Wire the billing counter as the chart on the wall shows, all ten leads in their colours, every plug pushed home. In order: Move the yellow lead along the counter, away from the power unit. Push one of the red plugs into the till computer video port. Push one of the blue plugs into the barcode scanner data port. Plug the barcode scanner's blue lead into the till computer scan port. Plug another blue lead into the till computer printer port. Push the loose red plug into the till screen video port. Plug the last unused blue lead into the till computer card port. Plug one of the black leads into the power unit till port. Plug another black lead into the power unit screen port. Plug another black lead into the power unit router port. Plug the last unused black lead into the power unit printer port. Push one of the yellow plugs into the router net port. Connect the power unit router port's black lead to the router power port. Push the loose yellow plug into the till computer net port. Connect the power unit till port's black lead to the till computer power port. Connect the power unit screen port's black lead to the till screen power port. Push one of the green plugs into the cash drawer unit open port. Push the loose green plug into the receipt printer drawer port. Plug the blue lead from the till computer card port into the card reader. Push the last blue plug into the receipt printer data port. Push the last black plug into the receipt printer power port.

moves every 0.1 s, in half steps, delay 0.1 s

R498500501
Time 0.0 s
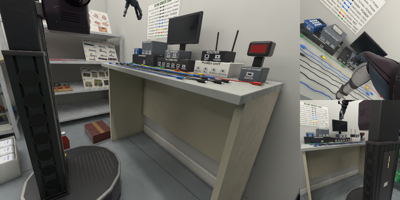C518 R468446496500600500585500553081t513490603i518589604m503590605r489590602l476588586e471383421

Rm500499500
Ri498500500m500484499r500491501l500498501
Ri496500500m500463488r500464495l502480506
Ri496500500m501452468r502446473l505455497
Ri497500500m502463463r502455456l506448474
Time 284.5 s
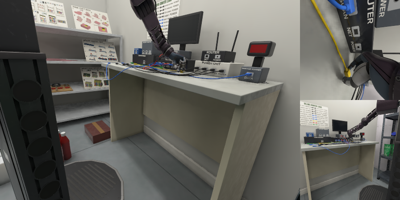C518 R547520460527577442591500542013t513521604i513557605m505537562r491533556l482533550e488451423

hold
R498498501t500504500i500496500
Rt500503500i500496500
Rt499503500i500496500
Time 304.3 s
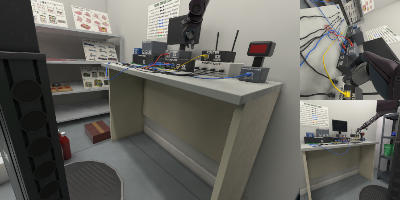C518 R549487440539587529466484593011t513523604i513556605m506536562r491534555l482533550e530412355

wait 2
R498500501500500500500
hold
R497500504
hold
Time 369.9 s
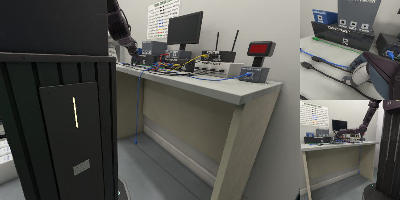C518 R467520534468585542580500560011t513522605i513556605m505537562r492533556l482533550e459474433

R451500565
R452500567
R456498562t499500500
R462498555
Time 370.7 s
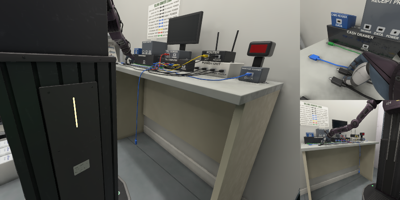C518 R454520554468585542580500560011t513523604i513556605m505537562r492533556l482533550e446463455

R495498503
hold
R499498498t500499500
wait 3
Rt500505500i500495500
hold
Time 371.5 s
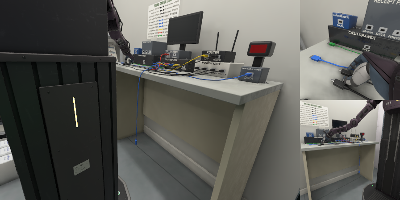C518 R453520555468585542580500560011t512522604i513556605m505537562r492533556l482533550e445462458

Ri500495500
Rt500505500i500495500
Rt500504500i500495500
Rt500504500
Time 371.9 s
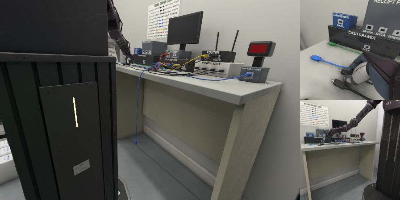C518 R453520555468585542580500560004t513527605i513551606m505537562r492533556l482533550e445462458

Rt500503499i501496499
Rt501508497i502491496m500500498r500500498l501500499
Rt501512496i502487495m500500497l501500498
Rt501512496r500500497
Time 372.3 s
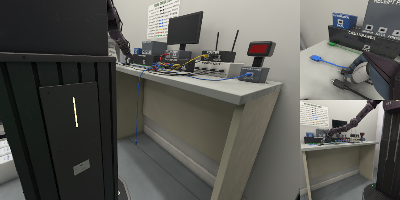C518 R453520555468585542580500560002t513528605i513549606m505537562r492533555l482533549e445462457

R499494498t501513496m500500497l500500498
R499486498m500500497r500500498l500500498
R507472492502504499500r500500498
R521454484502510499500
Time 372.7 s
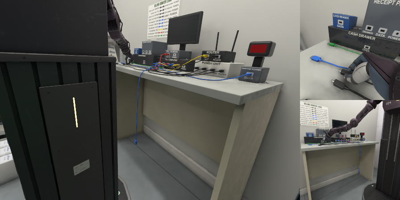C518 R453519555469585542580500560001t513529604i513548605m506537558r492533552l482533547e445463456

R540436472503520496500m500500497r500500498l500500498
R557426460503528496500
R568422453505534496500r500500498
R572424451505536496500m500500498r500501498l500501498e519520465
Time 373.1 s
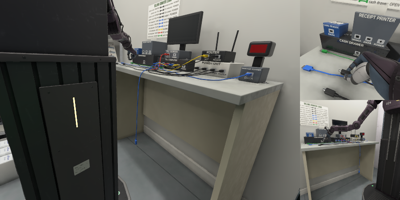C518 R460509550475585547586498550001t513529604i513548605m506537555r492533550l482533545e448468450

R573432444505538496500e518518467
R568450433505538496500e511520462
R564468419504538498500
R559484409502536499500m500501499r499501499l500501500
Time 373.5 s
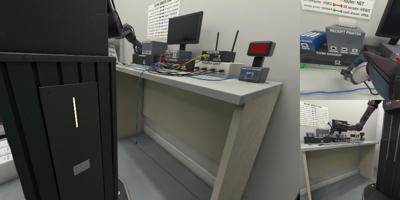C518 R475496540489583554596494528001t513529604i513548605m506537553r492534548l482534543e451472442

R559494400503536501500
R557498396503538501500e468526446
R557500396503538501500e445524457
R556502397502538499500e447518463
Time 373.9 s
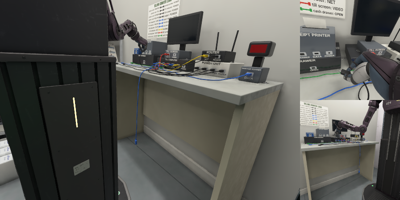C518 R489493519504582557600495500002t513529604i513548605m506538552r491535548l482535543e445479429

R556502399502538499500e465514463
R557498400502538499500e460510477
R558498398502538499500e447506491
R556500399503538501500e444500502
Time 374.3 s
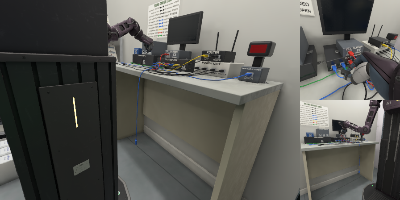C518 R499493502516581556598495479002t513529604i513548605m506538552r491535548l482535543e440481424

R555500399503538501500e454496506
R556500399502538499500e463494515
R559504404500538500500e478494519
R561510414501538502500e489490534
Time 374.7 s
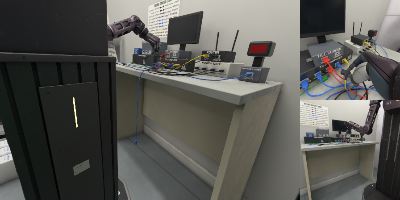C518 R511493482529580552589497455002t513529604i513548605m506538552r491535548l482535543e431480424

R569526435499538503500e513488542
R577548462496538506500
R582562486494536507500
R585568498495536509500
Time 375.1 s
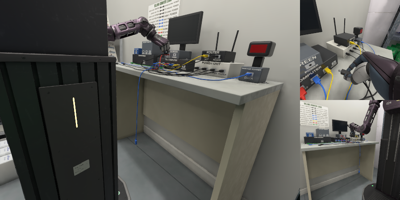C518 R525498469539581543575498434002t513529604i513548605m506538552r491535548l482535543e433479430

R578562506496530506500
R566552513498520505500
R545536516499510503500
R526520514
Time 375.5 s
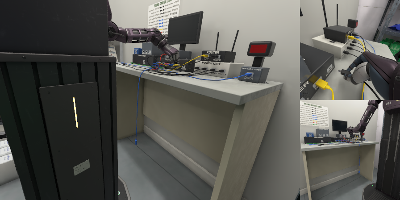C518 R541510469543584533561500421002t513529604i513548605m506538552r491535548l482535543e448474439

R513510509500502500500
R505504506
hold
hold
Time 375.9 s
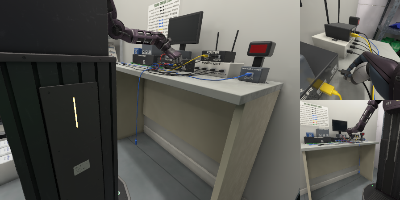C518 R545513471543584532559500419002t513529604i513548605m506538552r491535548l482535543e453472441

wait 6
R496498500
hold
hold
hold
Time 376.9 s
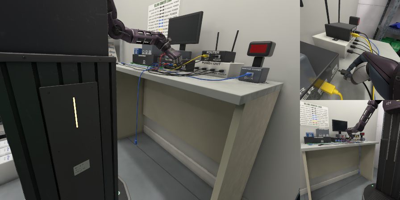C518 R545513472543584532559500419002t513529604i513548605m506538552r491535548l482535543e453472441

R503500501498498501500t503513496i502489496r500501499
R508502503
R513500505498498501500
R511500506
R510498507500502500500
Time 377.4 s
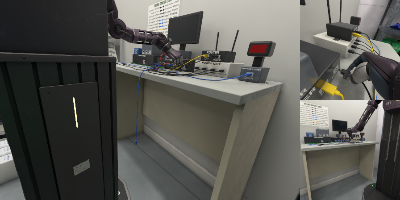C518 R547514472542585531560499420002t514529605i513549605m506538552r491536547l482535543e456471442

R505498506t500512496
R505496506500506500500
R505498506500506500500
R503498505500506500500
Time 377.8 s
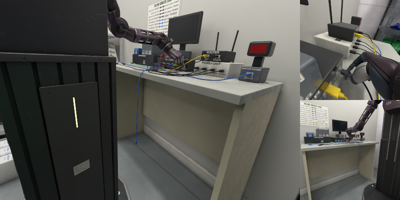C518 R548513473543585530559500419001t512529604i513549605m506538552r491536547l482535543e458469443

hold
R502498504
hold
Rt504512496
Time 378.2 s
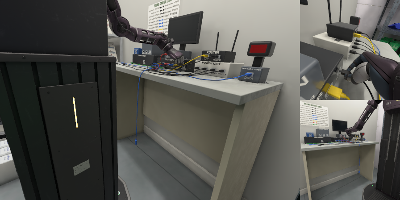C518 R549513474543585529556499417001t511530604i513549606m506538552r491536547l482535543e459468444

hold
hold
R503498505502504499500t505517493i503482492m500500501
R503498507502508499500t505522490i504477489
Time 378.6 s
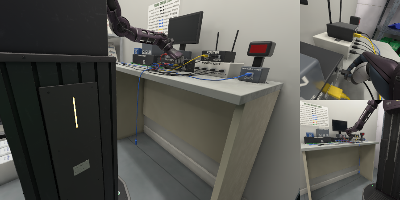C518 R549513474543585529556500417001t512530604i513549606m506538552r491536547l482535543e459468444

R508498512500510500500i504477489
R509500514500510500500i503476488
R511498515501508497500t506521491i503476489m500500499
R512498512501506497500
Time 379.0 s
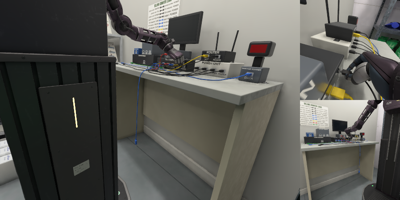C518 R549513475545586526551500414000t510531603i513549606m506538553r491536547l482535543e462466446

R512498512
Rt509520492i504475488
hold
hold
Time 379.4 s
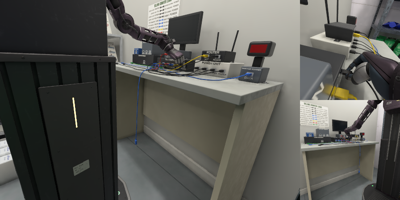C518 R550513476546585525548499412000t510532603i514550606m506538552r491536547l482535543e464464447

hold
Rt507516494i503481492
Rt503505498i501493498
Rt500499500i499501500
Rt500497500i499503500
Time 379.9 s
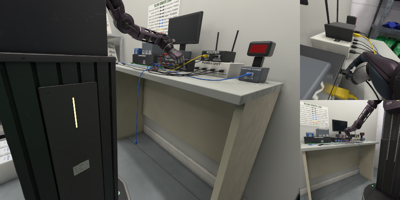C518 R550513476546585525548499412000t510531603i514551606m506538552r491536547l482535543e464464447

Rt500495500i499504499
Rt502492500i500506499m500499504r500500503l500498502
Rt502493501i499504500r500499503l500499502
Rt502496501m500498506r500498506l500498505
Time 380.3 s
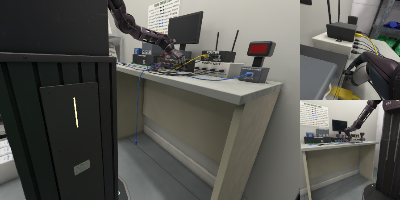C518 R552514477546585525549499413007t510527603i513555605m506538553r491536547l482535543e464464447

R496498497500498500500i500499500m500499506r500499504l500499503
R493498494500494500500t501500500r500500503l500500501
R486494489500488500500t501500500m499501503r500500502l501500501
R473482480502480499500
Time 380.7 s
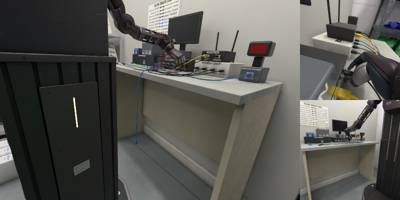C518 R551514476546585526550499413011t512523604i513557606m506536560r492534553l481533547e463465447

R460466475501476497500m500501501r500500502
R446444483504474494500m500500501l500500501
R436428501506472489500r500500501l500500501
R432418516507468486500l500500502
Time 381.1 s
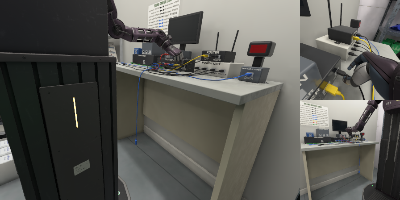C518 R544507473543584534562500422011t512523604i513556605m505537562r492534555l482533548e451472442

R429418527507464486500
R425436542505462487500e446516470
R420458555504462489500e454512473
R414480567499462494500e458508480
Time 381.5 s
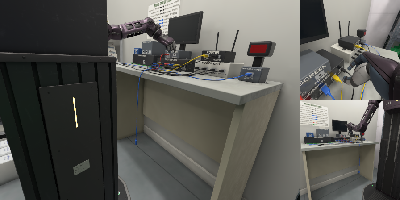C518 R528492479540578548580496440011t512523604i513556605m505536562r492534555l482533550e435477435

R411492575498462496500e459504488
R410498577496462497500e464502490
R412500576496462497500
R410500577496462497500
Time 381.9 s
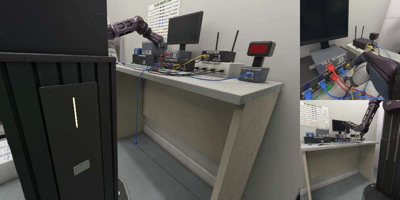C518 R511490494529578555592492463011t512523604i513556605m505536562r492534555l482533550e428477433

R410498577496462497500
R409498575496462497500
R410500577496462497500
R410500577496462497500e492496506
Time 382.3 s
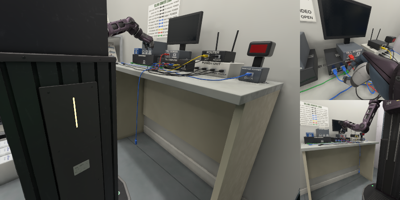C518 R496490507518579558598490484011t512523604i513556605m505536562r492534555l482533550e424476433

R410498577497462499500
R410498577497462499500
R412500576496462497500
R415508573497462499500
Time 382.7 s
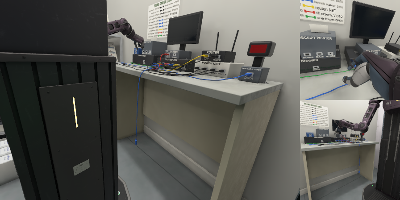C518 R477490523504581559599488509011t512523604i513556605m505536562r492534555l482533550e421475436

R421522568496462502500
R432548558494460505500
R444572550491462509500
R450588543490462511500
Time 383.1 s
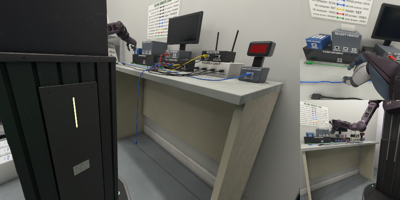C518 R461495536489583555593489535011t512523604i513556605m505536562r492534555l482533550e422473440

R452590540490464511500
R463572529491472509500
R475550518494480507500
R488524508
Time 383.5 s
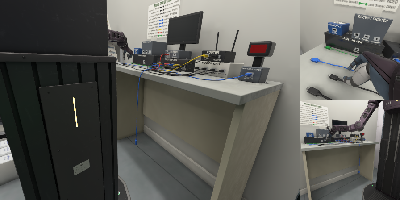C518 R451513545471585543582499557011t512523604i513556605m505536562r492534555l482533550e430471446

R496508502
hold
hold
hold
hold
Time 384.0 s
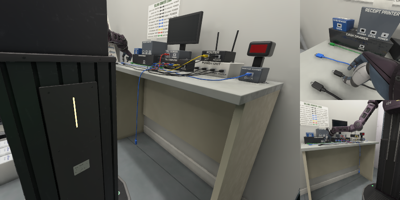C518 R450515545468585542580500560011t512523604i513556605m505536562r492534555l482533550e431471446

hold
hold
hold
R501498497
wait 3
R494504505
R487510515
R482518522
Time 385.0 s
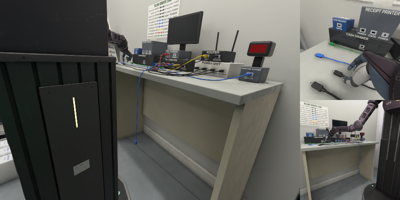C518 R449516547468585542580500560011t512523604i513556605m505536562r492534555l482533550e431470448

R482522522500502500500
R485520516
R492514506
R498506501
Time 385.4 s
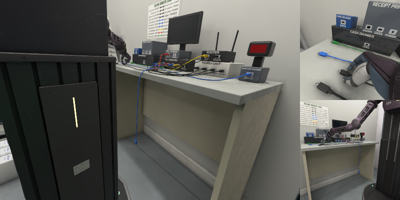C518 R446520550469585542581500559011t512523604i513556605m505536562r492534555l482533550e430467452

R499502498
hold
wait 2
Rt500504500i500495500
hold
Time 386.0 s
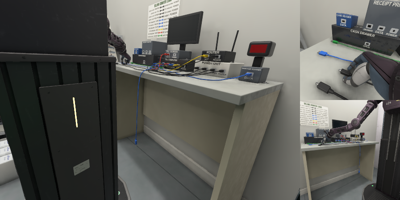C518 R446520550469585543581500559011t512523604i513556605m505536562r492534555l482533550e431466453

Rt500504500i500495500
Rt500504500i500494500
Rt500504500i500495500
Rt500504500i501494500
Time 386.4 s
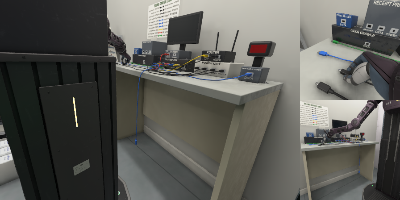C518 R446520550469585542581500559003t513527604i513550606m505536562r492534555l482533550e431466453

R499498498i501496498
Rt501507497i502492496m500500498r500500498l500500498
Rt501512496i502488495m500500497
Rr500500497l501500498
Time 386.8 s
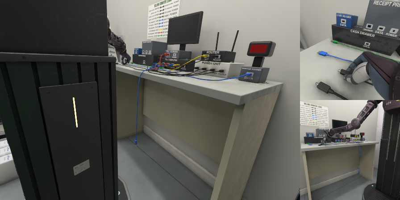C518 R446520550469585542581500559002t513528605i514548605m505536561r492534554l482533549e431466453

R499492498t501512496m500500497l501501498
R501482497m500500497r500500498
R510466493502506499500t502512496r500500498l500500498
R529448486503516496500
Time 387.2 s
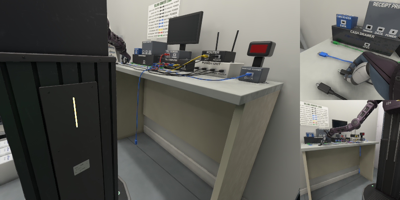C518 R447517550469585543582500558001t512529604i514548605m505537557r492534552l482534547e430467452

R549436477503526496500m500500497r500500498l500500498
R565428470503534496500
R574426465505540497500r500500498l500501498
R577426466505542496500m500501498r500501498e488500499
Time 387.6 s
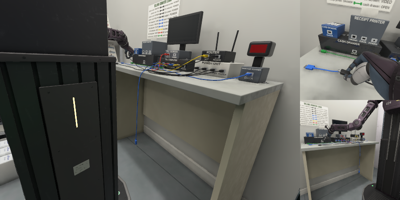C518 R459504546481584550592497540001t512529604i514548605m505537554r492534550l482534545e426469448

R574434461505544496500e492498502
R573442453503544496500
R570460437504542498500
R569474421504542498500r500501499l500501499
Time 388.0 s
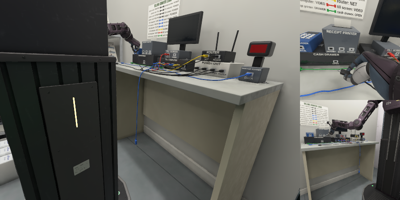C518 R474493537497583556599495512002t513529604i514548605m505538553r492535548l482534544e424469447

R567486411504544500500
R566490410504544500500
R565492408503544501500
R567492407502544499500
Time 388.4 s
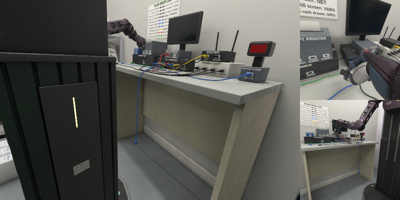C518 R486491522511581557599496487002t513529604i514548605m505538553r492536547l482535543e422471444

R565492408502544499500
R566492410504542498500
R564492410504542500500e513506494
R566492410503544501500
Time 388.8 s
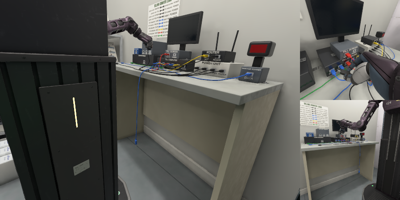C518 R499490505527580554592496460002t513529604i514548605m505538553r492536547l482535543e421472441

R567492416503542501500
R572496427501542502500e516484534
R577508447498540505500e533474551
R582520473493540510500e559466565
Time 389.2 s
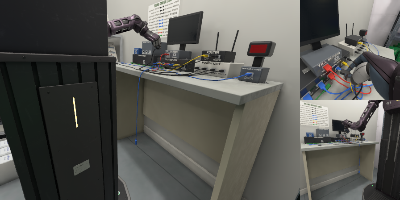C518 R515489488540580544575499433002t513529604i514548605m505538553r492536547l482535543e426471445

R582526495493534512500e572458568
R572528508493524510500e571458557
R552524513496514506500
R533516513
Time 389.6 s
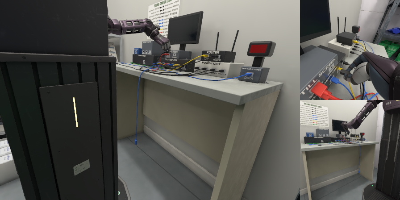C518 R529495488542584534562500422002t513529604i514548605m505538553r492536547l482535543e436465455

R515508508
R504504505
R501500502
hold
